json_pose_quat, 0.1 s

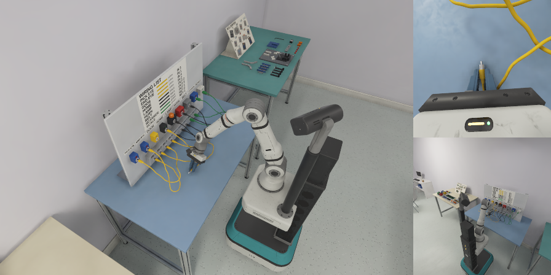R 506 193 17, 9 46 -88, 98 -21 0, 13. Base. Camera -20 948 1254, 34 -60 -72, -87 -49 0
{"arm": {"position": [0.506, 0.193, 0.017], "rotation": [0.155, -0.754, -0.611, -0.188], "gripper": 0.013}, "base": [0.000, 0.000, 0.000]}

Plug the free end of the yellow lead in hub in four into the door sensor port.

{"arm": {"position": [0.496, 0.193, 0.020], "gripper": 0.000}}
